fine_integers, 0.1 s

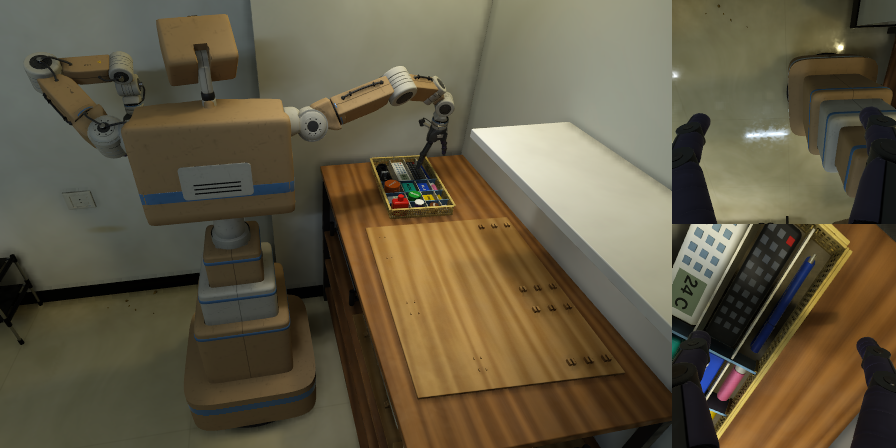R 223 -771 87, 17 -1 -99, 47 -88 9, 126, tips 0 -73 147, 0 73 147. L 306 270 165, 0 0 -100, 0 -100 0, 126, tips 0 75 146, 0 -74 147. Base. Camera -1161 -133 882, 78 -15 -60, -18 -98 1
22281,-77072,8741,29797,7638,2440,12610,0,-7310,14674,0,7319,14701,30625,27004,16480,31414,40,-42,12610,0,7456,14602,0,-7401,14657,0,0,0

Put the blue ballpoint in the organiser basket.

20408,-77074,8834,28920,11209,1122,12610,0,-7532,14565,0,7448,14696,30626,27004,16480,31409,43,-49,12610,0,7456,14602,0,-7401,14657,9,4,6
